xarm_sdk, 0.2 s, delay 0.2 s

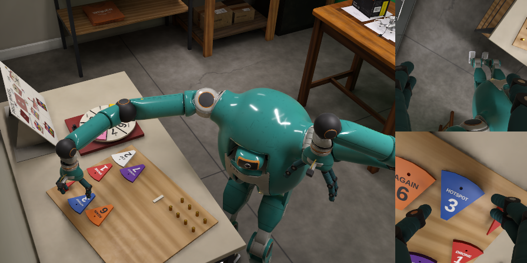R 563 -513 77, -1 -1 -100, 28 -96 0, 85, tips 0 -52 145, 12 50 147, -12 50 147. L 330 291 411, 0 0 -100, 0 -100 0, 126, tips 0 75 145, 12 -74 147, -12 -74 147. Base. Camera 1294 468 1426, -64 -39 -67, -54 84 3
right.set_servo_cartesian([562.6, -513.2, 76.7, 179.8, 0.4, 16.1])
right.set_gripper_position(573)
right.move_thumb(0.0, -51.9, 145.4)
right.move_index(11.5, 50.0, 146.7)
right.move_middle(-11.5, 50.4, 146.8)
left.set_servo_cartesian([330.1, 290.7, 410.9, 179.8, 0.1, 0.0])
left.set_gripper_position(850)
left.move_thumb(0.0, 75.1, 145.4)
left.move_index(11.5, -74.0, 146.6)
left.move_middle(-11.5, -74.0, 146.5)
base.move(0.0, 0.0, 0.0)

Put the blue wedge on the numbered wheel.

right.set_servo_cartesian([563.0, -513.0, 35.1, 179.2, -0.5, 16.0])
right.set_gripper_position(578)
right.move_thumb(0.0, -52.4, 145.4)
right.move_index(11.5, 50.3, 146.7)
right.move_middle(-11.5, 50.7, 146.8)
base.move(0.1, 0.2, 0.0)
